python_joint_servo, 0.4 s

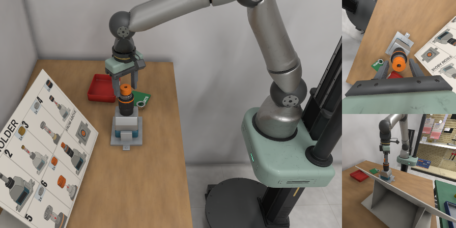R joints 11 26 13 89 -6 66 55, 578 -13 200, -1 0 -100, 78 62 0, 56. Torso joints 461. Camera 528 818 868, -9 -73 -68, -100 6 7
arm.servo_j([0.188, 0.448, 0.223, 1.558, -0.103, 1.152, 0.958])
arm.gripper.move(0.056)
torso.move(0.461)

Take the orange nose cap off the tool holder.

arm.gripper.move(0.016)
